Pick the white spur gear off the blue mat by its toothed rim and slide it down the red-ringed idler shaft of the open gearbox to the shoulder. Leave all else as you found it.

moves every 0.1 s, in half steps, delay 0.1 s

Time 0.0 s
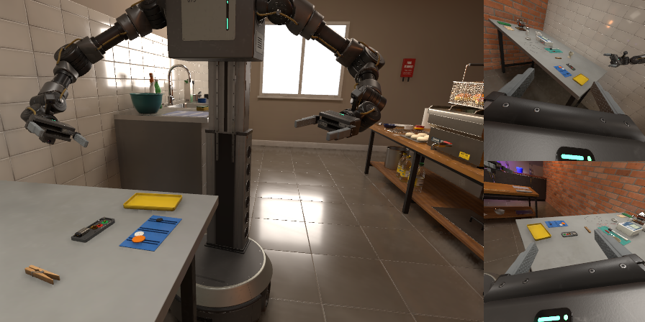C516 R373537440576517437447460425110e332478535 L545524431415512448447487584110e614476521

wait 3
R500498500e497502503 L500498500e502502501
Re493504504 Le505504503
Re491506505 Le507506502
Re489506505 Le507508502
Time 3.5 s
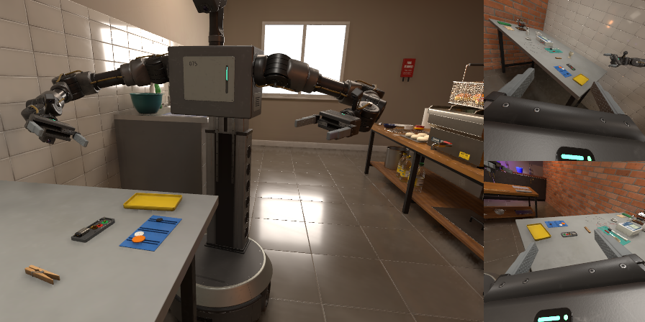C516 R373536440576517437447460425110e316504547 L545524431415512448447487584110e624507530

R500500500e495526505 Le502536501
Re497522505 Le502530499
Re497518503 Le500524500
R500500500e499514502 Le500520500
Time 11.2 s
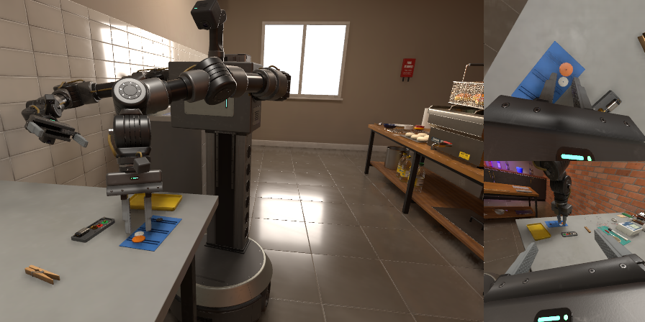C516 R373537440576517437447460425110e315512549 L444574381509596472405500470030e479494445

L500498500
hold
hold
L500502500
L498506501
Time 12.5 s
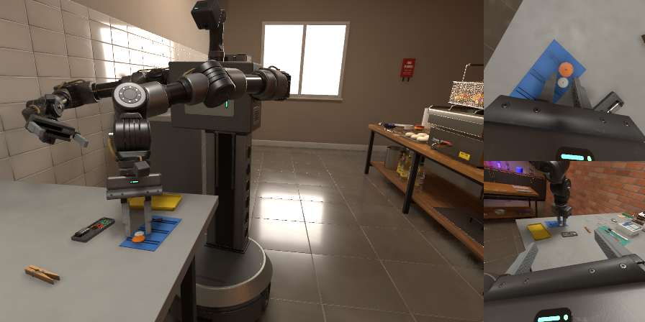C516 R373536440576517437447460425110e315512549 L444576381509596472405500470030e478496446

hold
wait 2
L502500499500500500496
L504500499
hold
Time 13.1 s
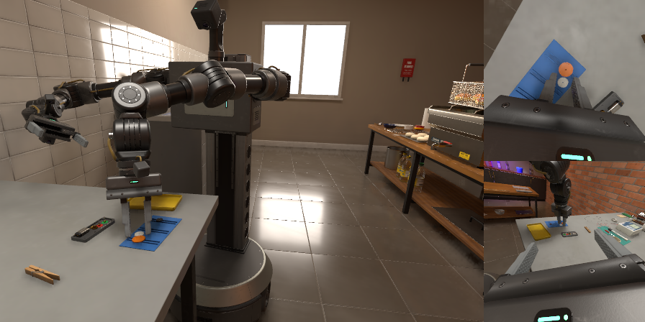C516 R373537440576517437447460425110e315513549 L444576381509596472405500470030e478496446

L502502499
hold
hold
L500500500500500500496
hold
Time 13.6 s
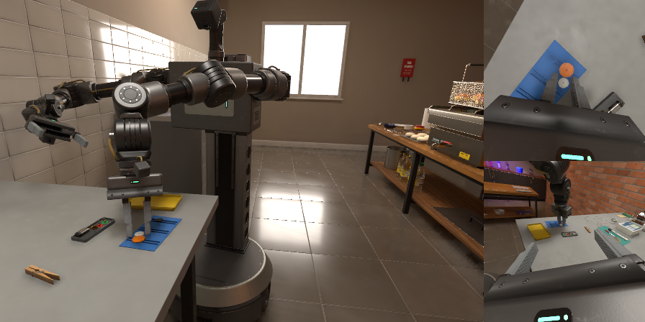C516 R373537440576517437447460425110e315512549 L444576381509596472405500470026e478496446

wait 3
L502502499
hold
hold
L501500498
L501498498
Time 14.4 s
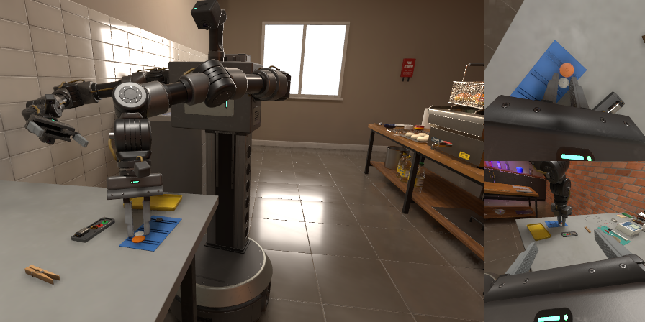C516 R373537440576517437447460425110e315512549 L444576381509596472405500470022e478496446

hold
hold
L500502500
L500504500
hold
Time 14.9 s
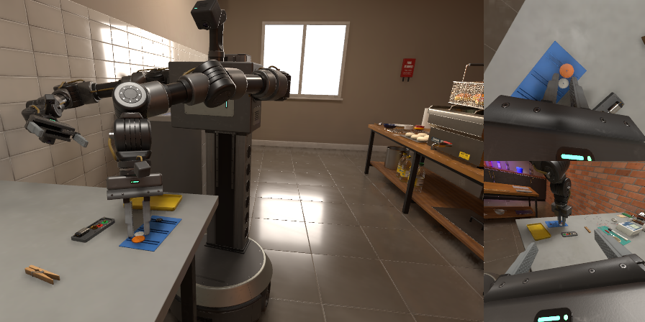C516 R373537440576517437447460425110e315513549 L444576381509596472405500470022e478496446

hold
L500504500500500500497
hold
hold
hold
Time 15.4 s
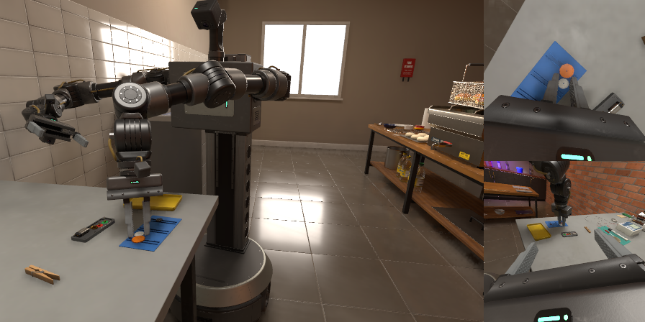C516 R373536440576517437447460425110e315513549 L444576381509596472405500470020e478496446

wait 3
L496484501500506500495
L491466505500512500500
L477450513500522500500
L463448523502530499500
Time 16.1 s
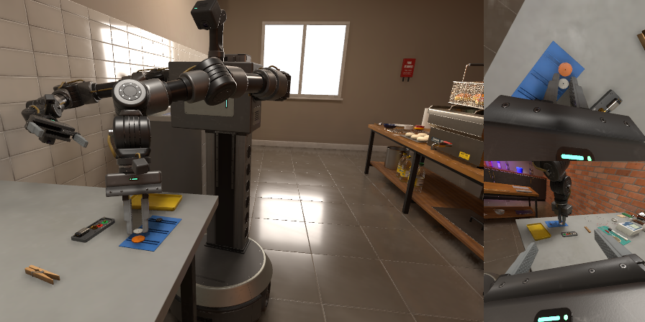C516 R373537440576517437447460425110e315513549 L443573381508595471404500474020e479493445

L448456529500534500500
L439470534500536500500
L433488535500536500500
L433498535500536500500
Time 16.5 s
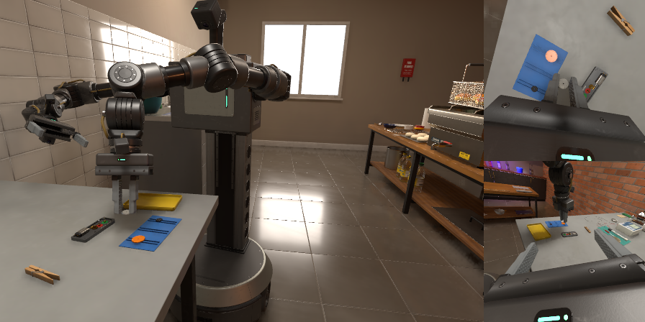C516 R373537440576517437447460425110e315513549 L434565387502596470400500495020e479485446

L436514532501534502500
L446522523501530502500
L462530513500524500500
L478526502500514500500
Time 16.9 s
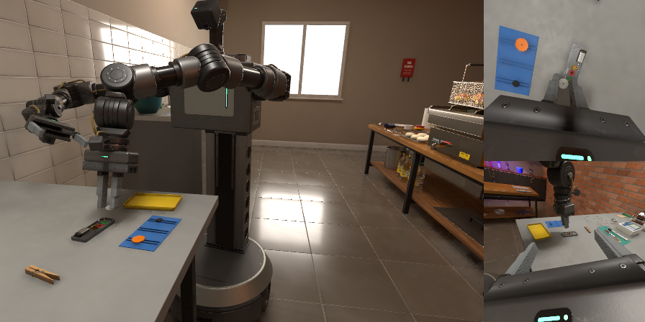C516 R373537440576517437447460425110e315513549 L421567393494596471402500519018e474486450

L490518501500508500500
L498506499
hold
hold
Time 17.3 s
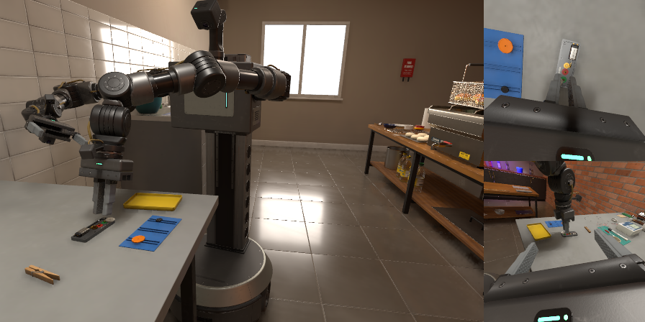C516 R373537440576517437447460425110e315512549 L418571393493596472403500526015e471490451

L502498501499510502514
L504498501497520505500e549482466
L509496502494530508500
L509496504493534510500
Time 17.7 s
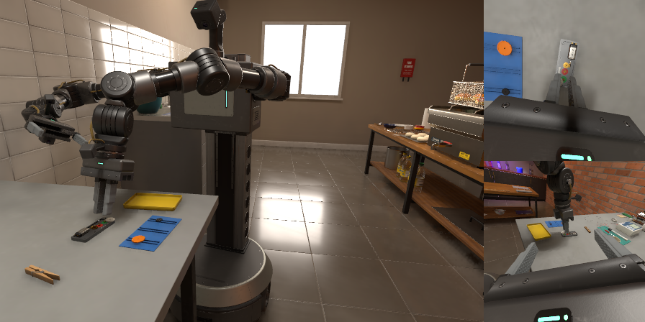C516 R373537440576517437447460425110e315512549 L419570394490595471405499532015e475488448

L507496504493536512500
L505498505493534510500
L505502505494528508500
L505502505498520507500
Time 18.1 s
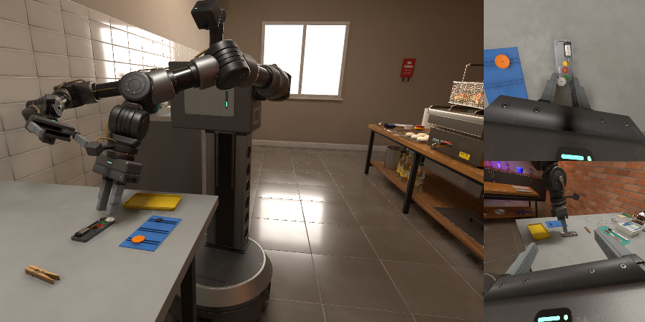C516 R373537440576517437447460425110e315512549 L420570394476592470416495554029e489484440

L502502501499510504500
hold
hold
hold
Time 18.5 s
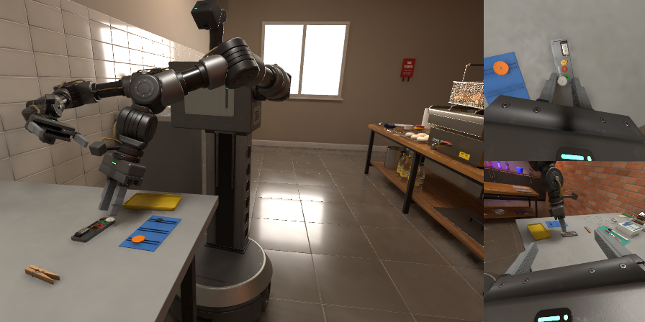C516 R373537440576517437447460425110e315512549 L421570395471591471421494561029e494483438

hold
L502502499
L499506498
L499510498
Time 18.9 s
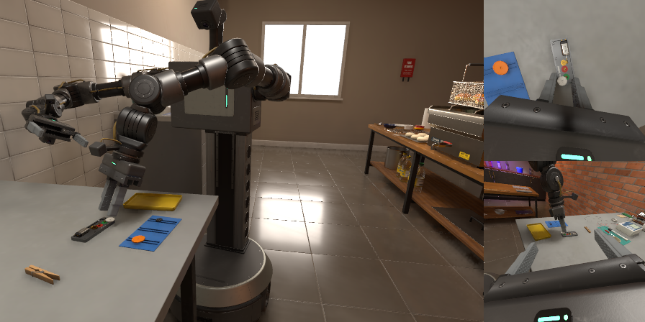C516 R373537440576517437447460425110e315512549 L421570395471591471421494561029e494483438

L500512500
L500512500
L500512500
L500510500
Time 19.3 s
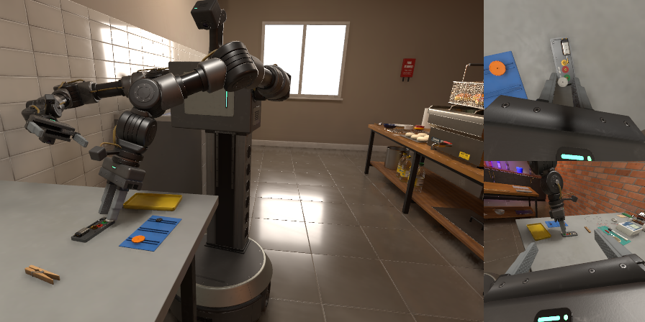C516 R373537440576517437447460425110e315512549 L421573394471591471421494561029e493485438

L500508500
L500506500
L500504500
L500504500
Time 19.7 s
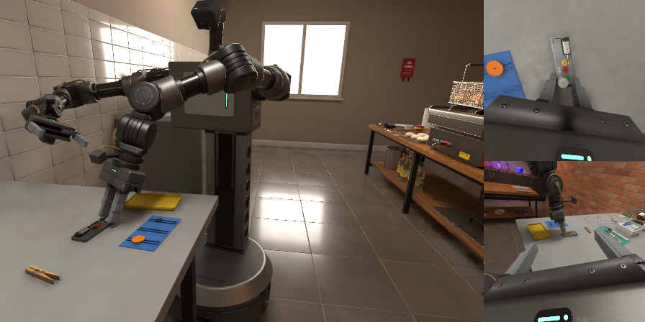C516 R373537440576517437447460425110e315512549 L420574394471591471421494561029e493486438

L500504500
L500506500
L500500500
hold
hold
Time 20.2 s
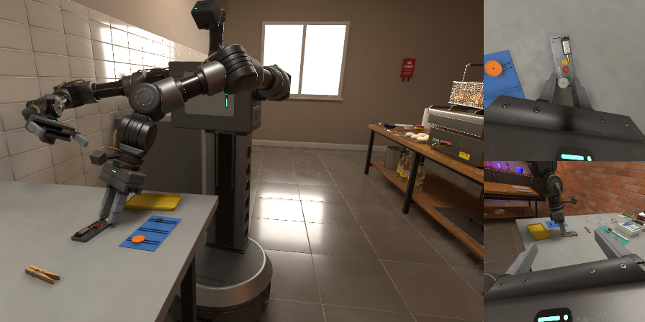C516 R373536440576517437447460425110e315512549 L420575394471591471421494561029e493487438

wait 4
L502498499
hold
hold
hold
L501500502500502500492
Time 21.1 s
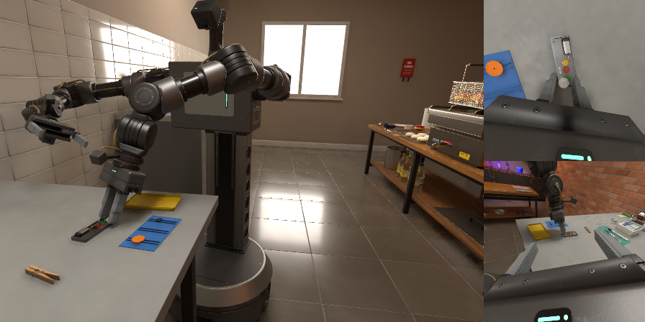C516 R373537440576517437447460425110e315512549 L421575394471591471421494561029e493487438

hold
L500500500500500500500
hold
hold
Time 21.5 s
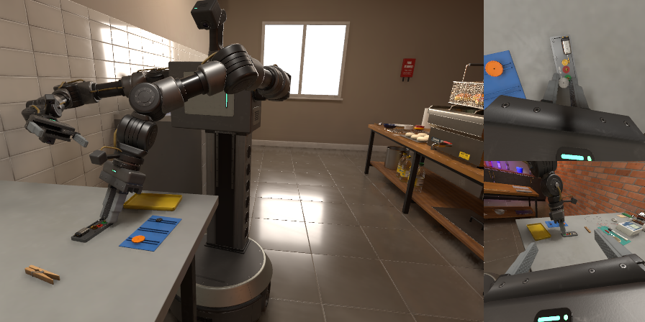C516 R373537440576517437447460425110e315512549 L421575394471591471421494561021e493486438

hold
L500500500500500500497
hold
hold
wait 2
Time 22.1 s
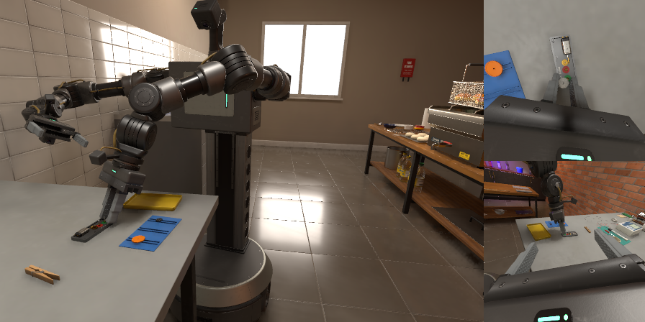C516 R373537440576517437447460425110e315512549 L420575394471591471421494561021e493487438

hold
hold
hold
L502492501500500500495
L502486501
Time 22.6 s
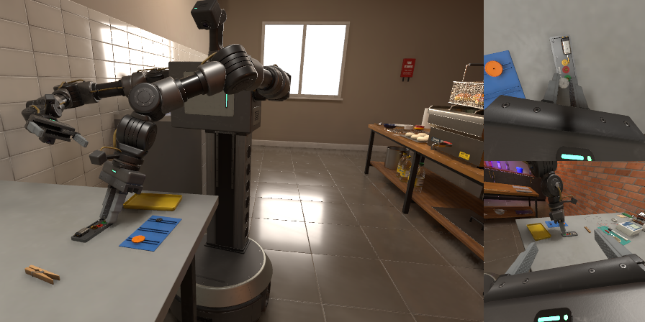C516 R373537440576517437447460425110e315512549 L420575394471591471421494561020e493487438

L502480501501498498500
L502480499503496495500
L499482496504490491500
L494488493503484489500
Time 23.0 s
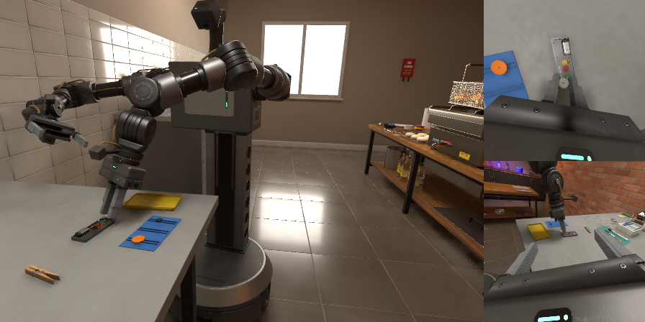C516 R373537440576517437447460425110e315512549 L421572394472592472420494560020e492484439

L494496493504484486500
L495500495503488489500
L497502497
L499502498499496498500
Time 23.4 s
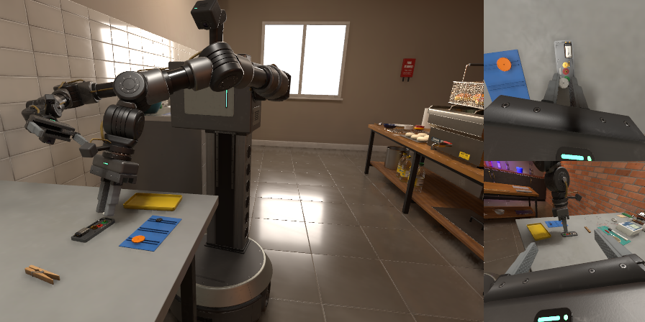C516 R373537440576517437447460425110e315512549 L420570393482594472415499553020e483485444

hold
hold
hold
L493500491
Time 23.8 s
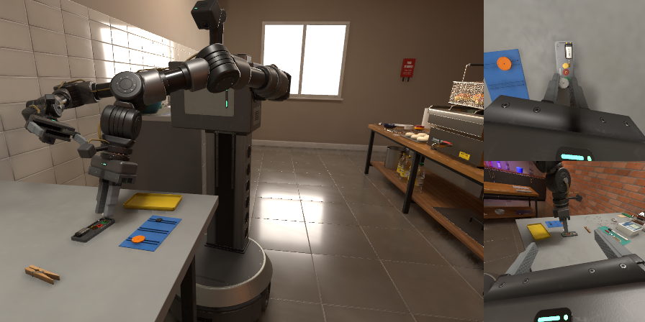C516 R373537440576517437447460425110e315512549 L420571393484595472414500551020e481486445

L489500482
L486502481
L487502485e475526513
L491502490e480522512
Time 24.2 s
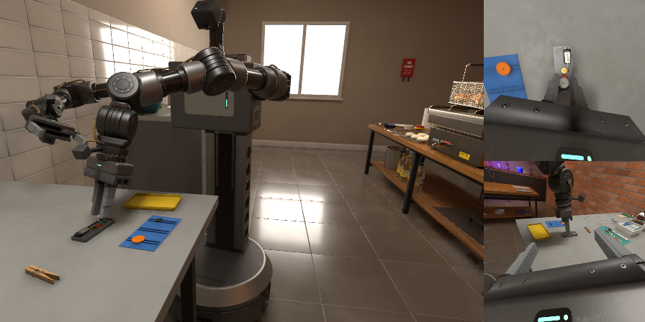C516 R373537440576517437447460425110e315512549 L418571390484595472414500551020e478489447

L498504494e490516503
hold
hold
hold
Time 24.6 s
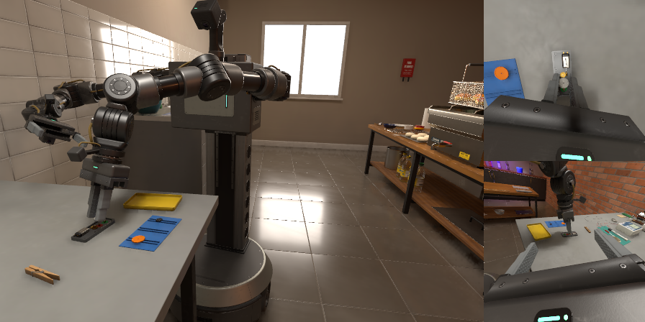C516 R373537440576517437447460425110e315513549 L417571389483595472414500551020e475492448

hold
L500502500
L500504500
hold
L500504500
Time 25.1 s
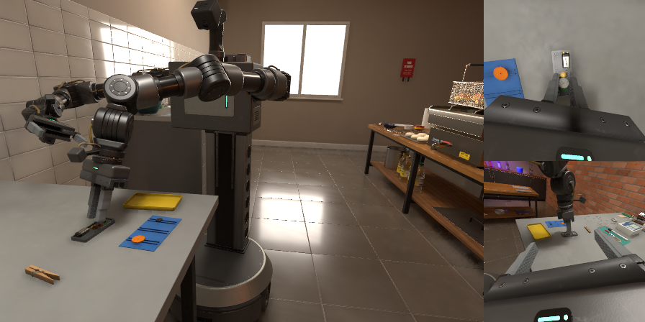C516 R373537440576517437447460425110e315513549 L417572389484595472414500551020e475492448

L500504500
L500506500
L500506500
L500508500
